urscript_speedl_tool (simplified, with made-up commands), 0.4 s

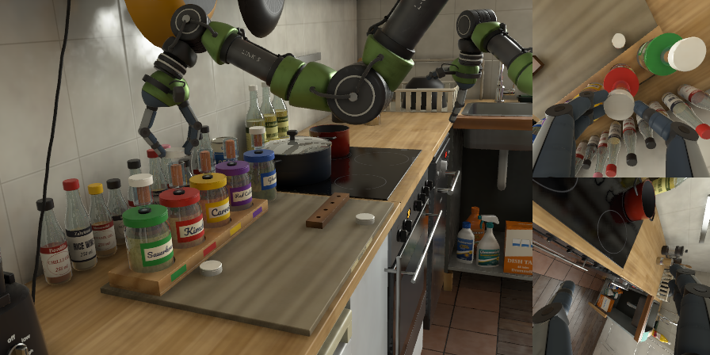R 501 230 1512, -24 65 72, -21 -76 62, 126, tips 0 -75 146, 12 74 147, -12 74 147. L -199 224 1005, 2 100 0, -91 2 -41, 33, tips 0 24 144, 12 -25 147, -12 -27 147. Base. Camera 460, -2 28 96, 100 6 0

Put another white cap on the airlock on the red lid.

right: speedl(in_tool([0.000, 0.000, -0.001, 0.00, 0.00, 0.00]), a=5)
right: rq_move(0)
right: set_thumb([0.000, 0.000, 0.000])
right: set_index([0.000, 0.000, 0.000])
right: set_middle([0.000, 0.000, 0.000])
left: speedl(in_tool([0.001, -0.001, 0.010, 0.02, -0.01, 0.00]), a=5)
left: rq_move(218)
left: set_thumb([0.000, 0.000, 0.000])
left: set_index([0.000, 0.000, 0.000])
left: set_middle([0.000, 0.000, 0.000])
set_base([0.000, 0.000, 0.000])
